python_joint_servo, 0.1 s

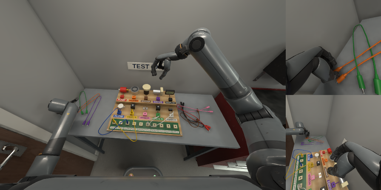R joints 46 48 -20 114 85 -84 19, 540 -80 336, -24 25 -94, 70 72 1, 27, tips 17 25 124, 25 68 125, 6 68 124, -13 41 66. L joints -2 32 4 94 0 -75 62, 492 542 22, -1 0 -100, -49 -87 0, 21, tips 17 -28 123, 25 -66 124, 6 -65 125, -13 -40 67. Torso joints 750. Base. Head 0 49. Camera 128 0 643, 66 0 -75, 0 -100 0
right.servo_j([0.803, 0.843, -0.353, 1.985, 1.491, -1.462, 0.330])
right.gripper.move(0.027)
right.move_thumb(0.017, 0.025, 0.124)
right.move_index(0.025, 0.068, 0.125)
right.move_middle(0.006, 0.068, 0.124)
right.move_ring(-0.013, 0.041, 0.066)
left.servo_j([-0.032, 0.554, 0.073, 1.633, -0.007, -1.306, 1.074])
left.gripper.move(0.021)
left.move_thumb(0.017, -0.028, 0.123)
left.move_index(0.025, -0.066, 0.124)
left.move_middle(0.006, -0.065, 0.125)
left.move_ring(-0.013, -0.040, 0.067)
torso.move(0.750)
base.move(0.000, 0.000, 0.000)
head.move(0.000, 0.849)

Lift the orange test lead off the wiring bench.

right.move_index(0.025, 0.069, 0.125)
right.move_middle(0.006, 0.069, 0.125)
left.servo_j([-0.018, 0.551, 0.065, 1.620, -0.014, -1.305, 1.079])
